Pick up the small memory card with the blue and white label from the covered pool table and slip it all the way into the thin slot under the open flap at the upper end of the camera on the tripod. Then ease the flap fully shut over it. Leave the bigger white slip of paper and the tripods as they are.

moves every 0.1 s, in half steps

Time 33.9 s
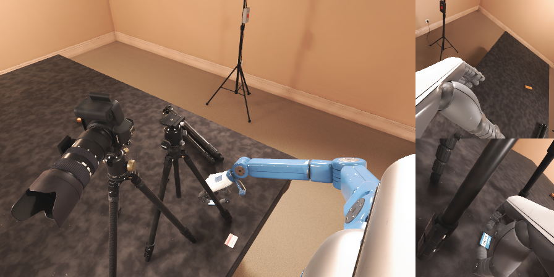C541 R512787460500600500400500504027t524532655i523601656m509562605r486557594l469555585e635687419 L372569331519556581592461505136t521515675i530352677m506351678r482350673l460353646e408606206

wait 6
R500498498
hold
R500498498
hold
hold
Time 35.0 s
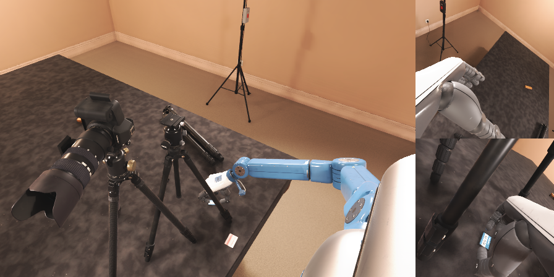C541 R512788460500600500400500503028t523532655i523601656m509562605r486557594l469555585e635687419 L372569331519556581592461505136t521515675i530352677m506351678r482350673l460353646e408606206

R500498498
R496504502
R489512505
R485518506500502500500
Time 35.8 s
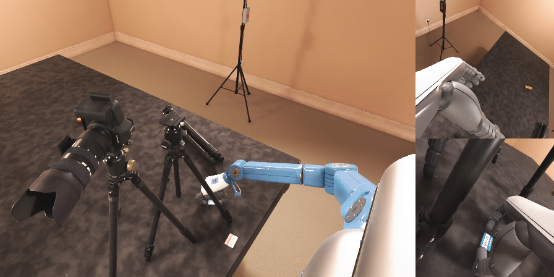C541 R508794462500600499400500504027t523532655i524600655m509562605r486557594l469555585e629693418 L372569331519556581592461505136t521515675i530352677m506351678r482350673l460353646e408606207

R500508498i500500501
Rt501501500
R502504496
R502502496
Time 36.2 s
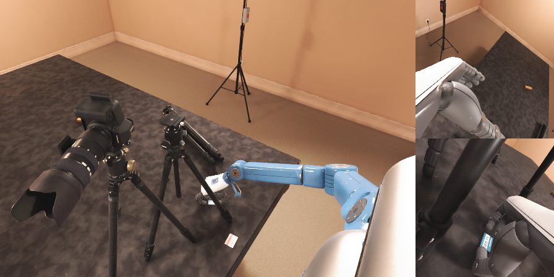C541 R508794462500600500400500504026t523533655i524599655m509562605r486557594l469555585e629693417 L372569331519556581592461505136t521515675i530352677m506351678r482350673l460353646e408606206

Ri499502502
hold
hold
Rt500503500i500500502
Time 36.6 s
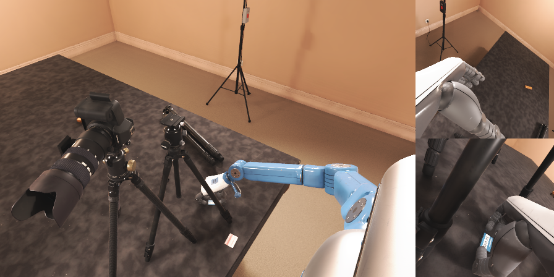C541 R508794462499600500400499504026t524533655i524599656m509562605r486557594l469555585e629693417 L372569331519556581592461505136t521515675i530352677m506351678r482350673l460353646e408606207

Rt500507500i500496501
R502502498
Ri501495500
R504500496i501495501
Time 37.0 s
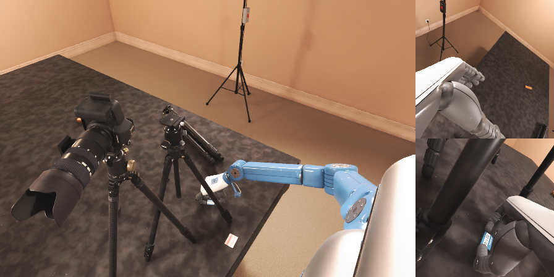C541 R507794462499600500400499504019t524538655i524596656m509562605r486557594l469555585e629693417 L372569331519556581592461505136t521515675i530352677m506351678r482350673l460353646e408606206

Rt500499499i500499500r500500499l501500499
Rt500502498i500497498m500500496r500500496l501501497
Ri500497498l501501496
Rt501505499i501496499m500500495r500500496l501501496
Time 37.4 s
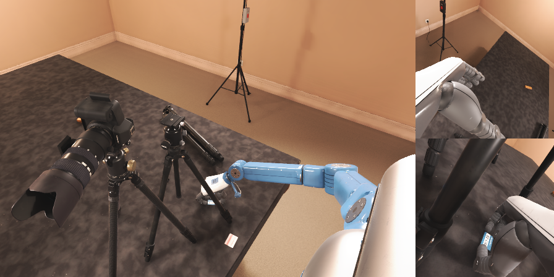C541 R508794462500600500400500504020t523537654i524595655m509562602r486557590l470556581e629693417 L372569331519556581592461505136t521515675i530352677m506351678r482350673l460353646e408606207

Rm500500495r500500496l501501496
Rr500500496
Rm500500496r500501496l500501497
Rm500500496r500501496l500501497
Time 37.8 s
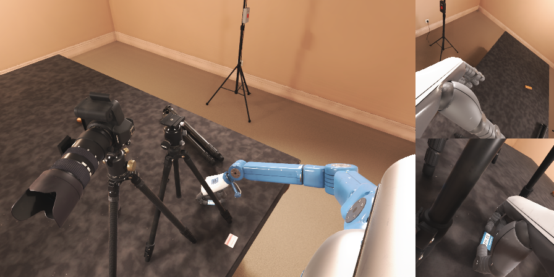C541 R508794462500600500400500504019t524538655i524595656m509562596r486557586l470557577e629693417 L372569331519556581592461505136t521515675i530352677m506351678r482350673l460353646e408606207

R502496498
R502480498m500500496r499501496l500501497
R500458500498500500500m500501496l500501497
R496434502496500502500
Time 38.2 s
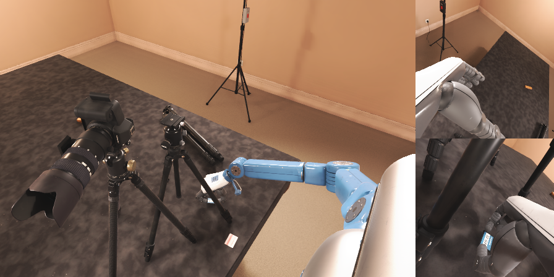C541 R508788463500600499400500504020t524538655i524595656m509562591r486558581l469559574e630691418 L372569331519556581592461505136t521515675i530352677m506351678r482350673l460353646e408606206

R496420504494500501500m500501497r500502498l500501498
R491404505492502501500
R487394509490504503500
R485390508486504503500m500501500r499502499
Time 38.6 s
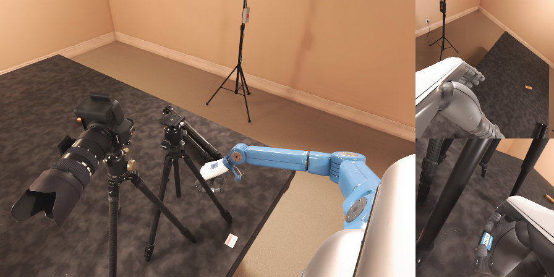C541 R505768464498600493400498506020t524538655i525595656m509563589r486560580l469560572e633683422 L372569331519556581592461505136t521515675i530352677m506351678r482350673l460353646e408606206

R483392508483504504500
R481390508483504504500
R481390508483504504500
R481390508481504504500
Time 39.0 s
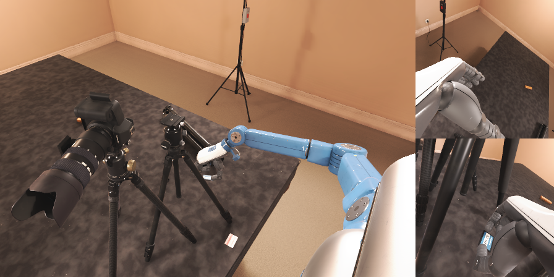C541 R501745465494598481401496510020t524538655i525595656m509564589r485561579l469560572e633677426 L372569331519556581592461505136t521515675i530352677m506351678r482350673l460353646e408606206

R481392508481504506500e474482519
R481392508481504506500e474482517
R483392508479506506500e470486517
R483394508479506506500
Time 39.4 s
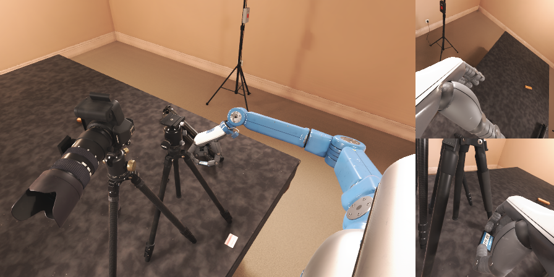C541 R497721466489594468401493514020t524538655i525595656m509564589r485561579l469560572e630671430 L372569331519556581592461505136t521515675i530352677m506351678r482350673l460353646e408606207

R483394508481504508500
R481394506481504508500
R483394506479504508500
R483392506479504508500
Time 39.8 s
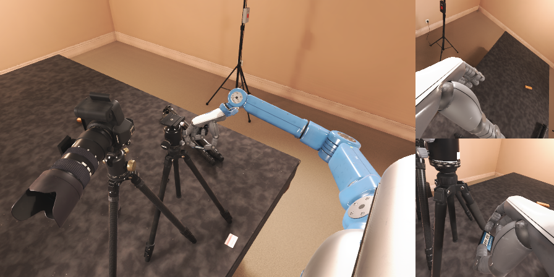C541 R493698468482587455402490519020t524538655i525595656m509564589r485561579l469560572e625669432 L372569331519556581592461505136t521515675i530352677m506351678r482350673l460353646e408606207

R483394506479504508500
R483396504481504508500e458486516
R484396502481504508500e458482516
R484394500479504508500
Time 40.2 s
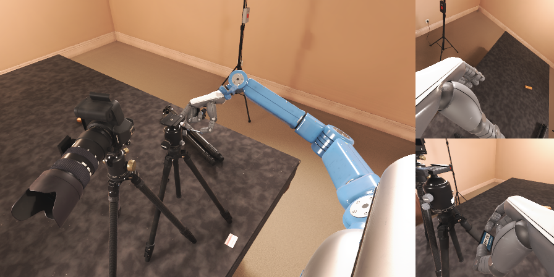C541 R489675469476578443404488523020t524538655i525595656m509564589r485561579l469560572e618665435 L372569331519556581592461505136t521515675i530352677m506351678r482350673l460353646e408606207

R482394496479504510500
R481398494479502510500
R477398490479502510500
R475398487479502508500
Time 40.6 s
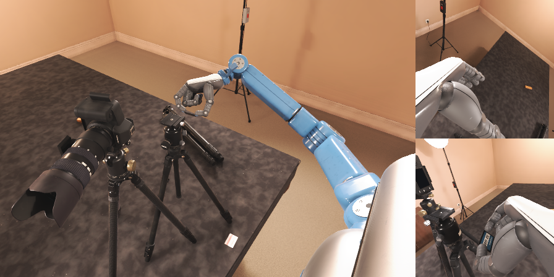C541 R484652467470566431405485527020t524538655i525595656m509564589r485561579l469560572e610662437 L372569331519556581592461505136t521515675i530352677m506351678r482350673l460353646e408606206

R474398483477500508500
R470402477477498508500e445484508
R467404470477498510500e447484508
R466408464477498508500
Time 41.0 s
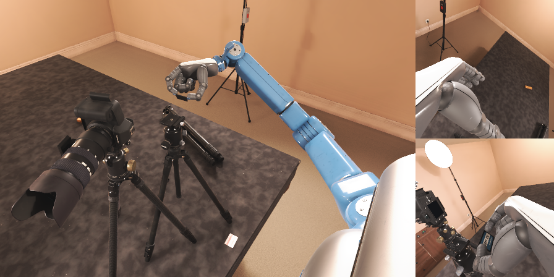C541 R477630462468552421405485528020t524538655i525595656m509564589r485561579l469560572e600658439 L372569331519556581592461505136t521515675i530352677m506351678r482350673l460353646e408606206

R462412458477498508500
R459414453477496508500
R455420449477496508500
R452426443477494506500
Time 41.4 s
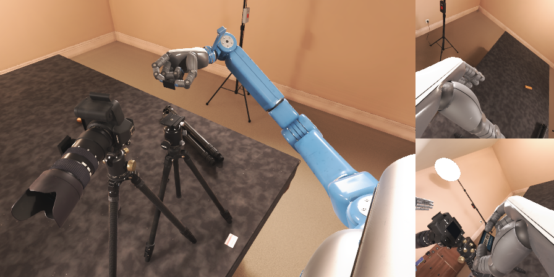C541 R467612452469536412405486527020t524538655i525595656m509564589r485561579l469560572e589657440 L372569331519556581592461505136t521515675i530352677m506351678r482350673l460353646e408606206

R450428436477494506500
R449432434477494506500e442498494
R449438430477494506500e443502492
R447442428477494506500e439506490
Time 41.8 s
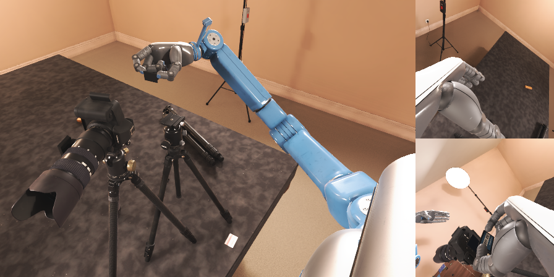C541 R456597437474520406404487524020t524538655i525595656m509564589r485561579l469560572e578656439 L372569331519556581592461505136t521515675i530352677m506351678r482350673l460353646e408606206

R446446424477492506500e437506487
R446450422477492504500
R448454422477494504500
R450460422479494504500
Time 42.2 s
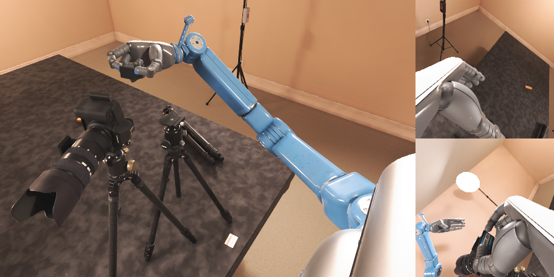C541 R444585420480504402403488519020t524538655i525595656m509564589r485561579l469560572e566658436 L371569331519556581592461505136t521515675i530352677m506351678r482350673l460353646e408606206

R453468427482494502500
R463480436486496503500
R471490447490498501500
R482500462494500501500
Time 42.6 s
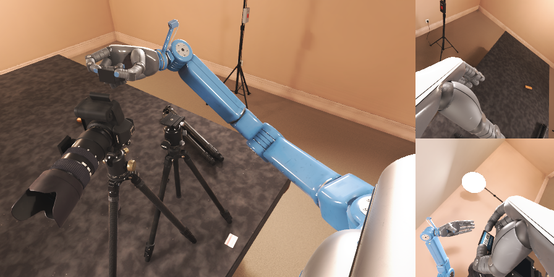C541 R436581407484495401402489517020t524538655i525595656m509564589r485561579l469560572e557661432 L371569331519556581592461505136t521515675i530352677m506351678r482350673l460353646e408606206

R491506475
R499506488
hold
R504498500
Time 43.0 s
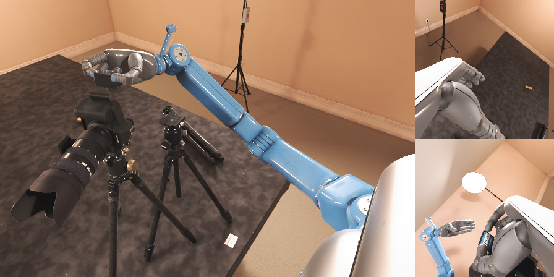C541 R435583405483494402402489517020t524538655i525595656m509564589r485561579l469560572e556663431 L371569331519556581592461505136t521515675i530352677m506351678r482350673l460353646e408606206

hold
hold
hold
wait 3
L524498499500508496500
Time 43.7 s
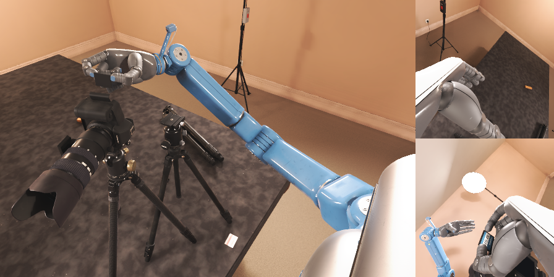C541 R435583405483494402402489517020t524538655i525595656m509564589r485561579l469560572e556663431 L371569331519556581592461505136t521515675i530352677m506351678r482350673l460353646e408606206

L546500499499514492500
R506498499 L562502499497520490500
L572502500497526488500
L574502500497526488500
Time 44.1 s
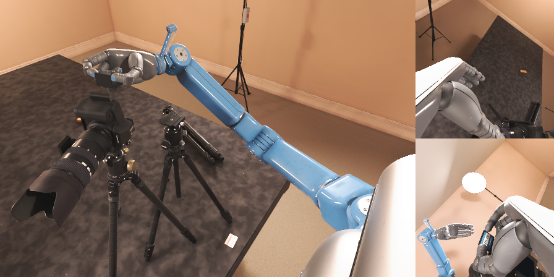C541 R435583405483494402402489517020t524538655i525595656m509564589r485561579l469560572e557663431 L386570331537554576588453491136t521515675i530351677m506351678r482350673l460353646e407607206

L570504499497526488500
L558504500499522490500
L544502501499516492500
L524498499498510496500
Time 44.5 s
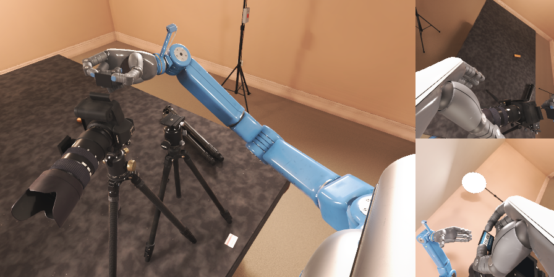C541 R435583405483494402402489517020t524538655i525595656m509564589r485561579l469560572e556663431 L398571331550552569583447480136t521515675i530351677m506351678r482350673l460353646e407609208

L510496499
hold
L504498498
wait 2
L504496496
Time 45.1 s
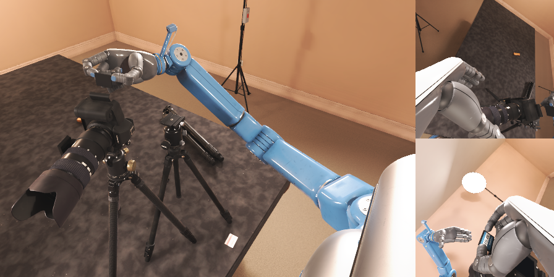C541 R435583405483494402402489517020t524538655i525595656m509564589r485561579l469560572e556663431 L398571331551552568582447479136t521515675i530351677m506351678r482350673l460353646e407609208

L506496497
hold
hold
hold
R501500494498500500500e494498499
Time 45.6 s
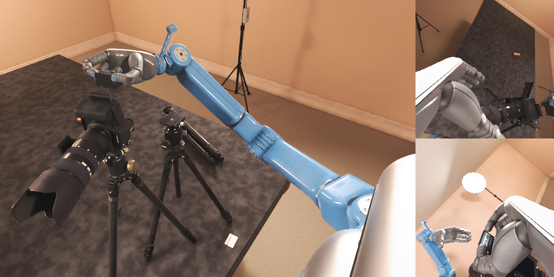C541 R435583405483494402402489517020t524538655i525595656m509564589r485561579l469560572e556663431 L399571330551552569582447479136t521515675i530351677m506351678r482350673l460353646e407609208

R497504490
R495508485
R496512483498500500500
R497516486
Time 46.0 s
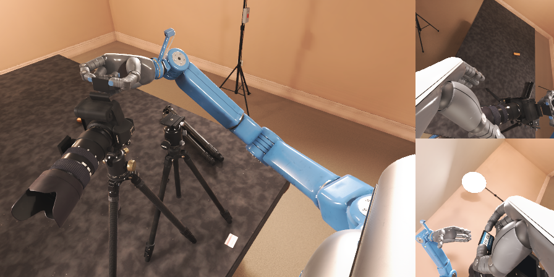C541 R434585402483493402402489517020t524538655i525595656m509564589r485561579l469560572e557665431 L399571330551552568582447479136t521515675i530351677m506351678r482350673l460353646e407609208

R501518492
R503518494
R502516496
R502512496
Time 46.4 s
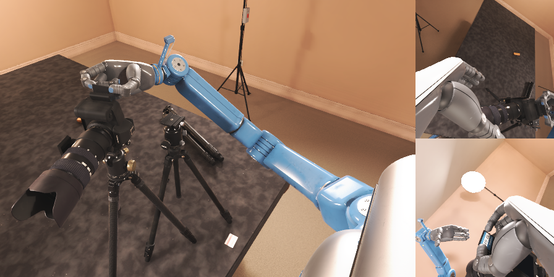C541 R433589401483493402402489518020t524538655i525595656m509564589r485561579l469560572e558668430 L399571331551552568582447479136t521515675i530351677m506351678r482350673l460353646e407609208

R504510498
R504506498
R502502498
hold
hold
